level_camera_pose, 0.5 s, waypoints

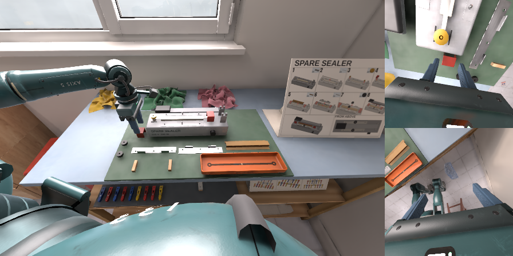R 419 133 106, -1 100 0, 95 1 -31, 110. L -211 375 389, 0 100 1, 3 1 -100, 46. Base. Head 18 45. Camera 438, 0 71 71, 100 0 0
R605533277499600500595501469110 L447594347500600501503501400046 B500500500 E500500

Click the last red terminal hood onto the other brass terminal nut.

L447601348500600501503501400046
